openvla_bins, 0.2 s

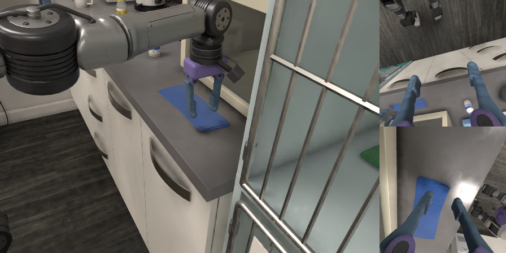R 30 -46 704, -3 81 58, -87 26 -42, 43. L -380 -285 809, -5 82 57, -50 -52 70, 100. Camera 1322, 5 -82 -57

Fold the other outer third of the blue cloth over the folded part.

111 104 112 126 127 129 211 128 128 128 128 128 128 255
